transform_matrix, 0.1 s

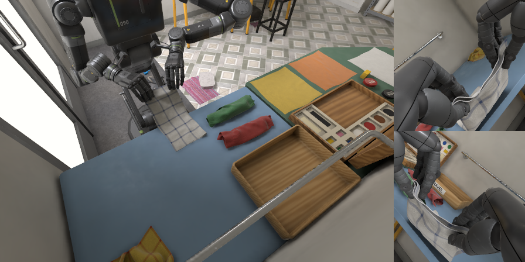R 376 -87 119, 49 32 -81, 69 43 59, 0, tips 15 37 126, 22 52 126, 4 51 127, -12 47 122, -28 49 109. L 375 12 120, 49 -33 -81, -68 45 -59, 0, tips 15 -38 124, 21 -52 126, 4 -50 125, -12 -47 122, -28 -50 109. Base. Camera 960 -205 663, -50 28 -82, 52 85 -2
right matrix: -0.532 0.688 0.492 0.376 0.846 0.428 0.316 -0.087 0.007 0.585 -0.811 0.119; gripper: 0.000; thumb: 0.015 0.037 0.126; index: 0.022 0.052 0.126; middle: 0.004 0.051 0.127; ring: -0.012 0.047 0.122; little: -0.028 0.049 0.109
left matrix: -0.552 -0.678 0.486 0.375 -0.834 0.446 -0.326 0.012 0.004 -0.585 -0.811 0.120; gripper: 0.000; thumb: 0.015 -0.038 0.124; index: 0.021 -0.052 0.126; middle: 0.004 -0.050 0.125; ring: -0.012 -0.047 0.122; little: -0.028 -0.050 0.109
base: 0.000 0.000 0.000

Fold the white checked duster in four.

right matrix: -0.533 0.685 0.497 0.371 0.846 0.428 0.317 -0.087 0.004 0.590 -0.808 0.122; thumb: 0.016 0.055 0.120; index: 0.020 0.042 0.122; middle: 0.005 0.045 0.124
left matrix: -0.552 -0.674 0.491 0.370 -0.834 0.446 -0.325 0.012 0.000 -0.589 -0.808 0.122; thumb: 0.015 -0.044 0.123; index: 0.021 -0.048 0.124; middle: 0.004 -0.049 0.124
base: -0.022 0.000 0.000
